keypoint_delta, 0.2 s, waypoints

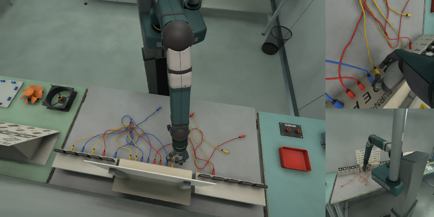R 35 876 131, -56 71 -43, 82 56 -13, 10, tips 17 29 107, 18 65 108, 6 43 74. Base. Camera 943, -1 90 44, 100 1 0

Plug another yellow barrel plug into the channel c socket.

R500503499497497500504502498t500500500i500500501m500500500 B500500500
